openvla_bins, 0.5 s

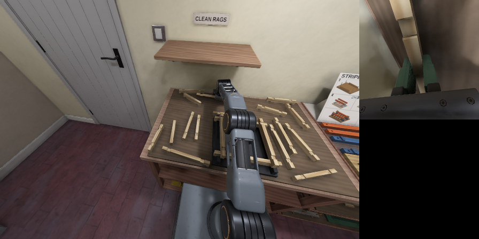R 287 -165 896, 14 20 97, -23 96 -17, 15. Base. Camera 1398, 0 -67 -74

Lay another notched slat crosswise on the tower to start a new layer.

143 155 61 120 105 135 0 128 128 128
